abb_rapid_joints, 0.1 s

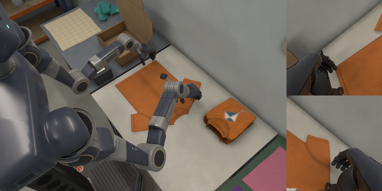R joints 20 38 -58 65 10 -57 37, 610 -109 63, 0 0 -100, 100 0 0, 46, tips 15 16 125, 21 77 125, 4 77 125, -12 78 122, -27 80 109. L joints 2 27 3 67 2 -57 -5, 611 221 65, 0 0 -100, -100 0 0, 46, tips 15 -16 124, 21 -77 126, 4 -78 126, -12 -78 122, -27 -80 109. Torso joints 668. Base. Camera 126 -515 1046, 27 48 -83, 80 -60 -8
T_ROB_R: MoveAbsJ [19.9,37.9,-58.0,65.3,9.9,-56.6,37.2], vmax, fine, tool0;
T_ROB_R: g_MoveTo 46.2;
T_ROB_R: Set_thumb [14.9,16.2,124.5];
T_ROB_R: Set_index [21.0,77.4,125.5];
T_ROB_R: Set_middle [4.0,77.3,125.3];
T_ROB_R: Set_ring [-12.4,77.8,121.8];
T_ROB_R: Set_little [-27.3,80.1,109.3];
T_ROB_L: MoveAbsJ [1.6,26.9,3.2,67.4,1.8,-57.5,-5.4], vmax, fine, tool0;
T_ROB_L: g_MoveTo 46.0;
T_ROB_L: Set_thumb [15.2,-16.4,124.4];
T_ROB_L: Set_index [21.0,-77.1,125.5];
T_ROB_L: Set_middle [4.1,-77.8,125.6];
T_ROB_L: Set_ring [-12.4,-77.8,121.7];
T_ROB_L: Set_little [-27.3,-80.1,109.3];
Set_torso [668.0];
Set_base [0.0,0.0,0.0];

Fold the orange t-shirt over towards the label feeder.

T_ROB_R: MoveAbsJ [19.0,37.1,-57.9,62.3,8.9,-53.6,37.8], vmax, fine, tool0;
T_ROB_R: g_MoveTo 45.7;
T_ROB_R: Set_thumb [15.0,16.0,124.5];
T_ROB_R: Set_index [20.9,77.6,125.6];
T_ROB_R: Set_middle [4.1,77.0,125.4];
T_ROB_R: Set_ring [-12.4,77.4,121.7];
T_ROB_R: Set_little [-27.3,80.0,109.3];
T_ROB_L: MoveAbsJ [1.6,26.7,3.2,64.1,1.9,-53.9,-5.6], vmax, fine, tool0;
T_ROB_L: g_MoveTo 46.3;
T_ROB_L: Set_thumb [15.3,-16.1,124.4];
T_ROB_L: Set_index [21.0,-77.4,125.7];
T_ROB_L: Set_middle [4.1,-77.8,125.7];
T_ROB_L: Set_ring [-12.4,-77.6,121.7];
T_ROB_L: Set_little [-27.2,-80.0,109.3];
